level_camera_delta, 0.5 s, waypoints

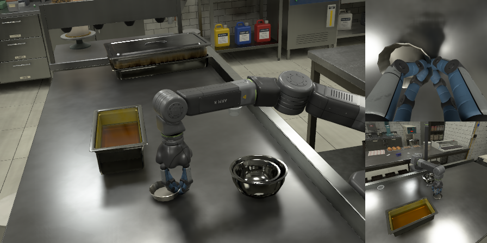R -62 663 989, 0 100 0, 74 0 -68, 9, tips 0 -8 146, 11 2 147, 0 16 146, -6 1 145. Camera 684, -3 42 91, 100 7 0

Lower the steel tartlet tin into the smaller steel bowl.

R507425500500500500491t500511494i482499490m500483491r515499491
